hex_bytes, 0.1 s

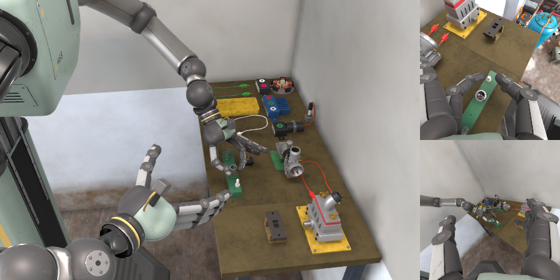R -46 494 493, 52 14 84, 77 35 -53, 126, tips 0 -75 145, 23 74 147, 0 74 147, -23 74 147. L 63 783 818, 42 69 -59, -83 3 -56, 18, tips 0 19 145, 23 -101 131, 0 -17 146, -23 -101 131. Camera 1575, -1 64 77, 100 1 0

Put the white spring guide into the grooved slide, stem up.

8008007FF80080080000080080080080080080080080080080080080080280281081E8327E3DAD800800800800800800800800800800800800
